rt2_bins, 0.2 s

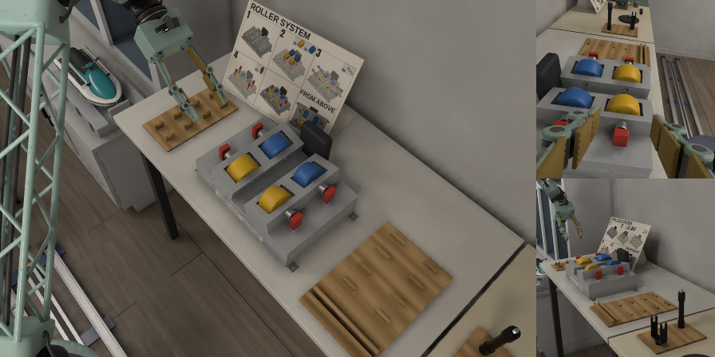R 671 370 227, -1 -82 -58, -100 1 1, 70. Camera 230 -343 1092, 39 41 -82, 75 -66 2

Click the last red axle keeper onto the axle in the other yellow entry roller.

1 128 128 128 128 128 128 154
